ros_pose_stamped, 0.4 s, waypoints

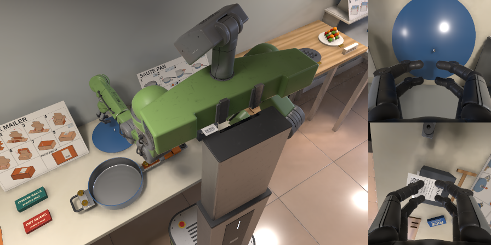R 329 -113 958, 0 0 -100, 95 32 0, 20, tips 19 -18 147, 18 18 146, -18 18 147, -18 -18 147. L 596 276 915, 0 0 -100, -7 100 0, 22, tips 18 19 131, 18 -19 130, -18 -19 131, -18 19 131. Base. Camera -461 367 2041, 58 -28 -77, -47 -88 -3
right_pose: {position: {x: 0.3289, y: -0.1127, z: 0.9582}, orientation: {x: -0.583, y: -0.812, z: 0.000, w: 0.000}}
right_gripper: {position: 0.0202}
right_thumb: {thumb_x: 0.0187, thumb_y: -0.0177, thumb_z: 0.1467}
right_index: {index_x: 0.0184, index_y: 0.0185, index_z: 0.1462}
right_middle: {middle_x: -0.0184, middle_y: 0.0182, middle_z: 0.1468}
right_ring: {ring_x: -0.0184, ring_y: -0.0183, ring_z: 0.1469}
left_pose: {position: {x: 0.5960, y: 0.2758, z: 0.9153}, orientation: {x: -0.034, y: 0.999, z: 0.002, w: 0.001}}
left_gripper: {position: 0.0219}
left_thumb: {thumb_x: 0.0185, thumb_y: 0.0190, thumb_z: 0.1309}
left_index: {index_x: 0.0184, index_y: -0.0189, index_z: 0.1304}
left_middle: {middle_x: -0.0184, middle_y: -0.0190, middle_z: 0.1306}
left_ring: {ring_x: -0.0184, ring_y: 0.0185, ring_z: 0.1305}
base: {forward: 0.0000, left: 0.0000, turn_left: 0.000}

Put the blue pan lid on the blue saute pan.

right_pose: {position: {x: 0.3272, y: -0.1127, z: 0.9586}, orientation: {x: -0.583, y: -0.812, z: 0.000, w: -0.001}}
right_gripper: {position: 0.0198}
right_thumb: {thumb_x: 0.0187, thumb_y: -0.0169, thumb_z: 0.1463}
right_middle: {middle_x: -0.0184, middle_y: 0.0185, middle_z: 0.1468}
right_ring: {ring_x: -0.0184, ring_y: -0.0187, ring_z: 0.1469}
left_pose: {position: {x: 0.5840, y: 0.2859, z: 0.8510}, orientation: {x: -0.038, y: 0.999, z: 0.002, w: 0.000}}
left_gripper: {position: 0.0220}
left_thumb: {thumb_x: 0.0185, thumb_y: 0.0195, thumb_z: 0.1301}
left_index: {index_x: 0.0184, index_y: -0.0192, index_z: 0.1306}
left_middle: {middle_x: -0.0184, middle_y: -0.0193, middle_z: 0.1307}
left_ring: {ring_x: -0.0184, ring_y: 0.0188, ring_z: 0.1307}
